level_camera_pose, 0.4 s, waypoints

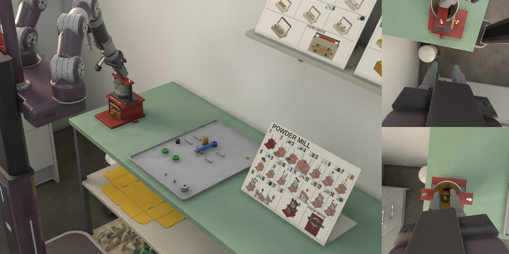R -314 1212 2457, 29 88 38, 81 -2 -58, 25. L -454 1133 2578, 13 98 -16, -77 0 -63, 40. Base. Camera 2276, 0 52 85, 100 0 0
R422803864529588538581498442025 L387783894513598484423500437040 B500500500

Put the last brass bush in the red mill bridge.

R422804864529588538581498442016
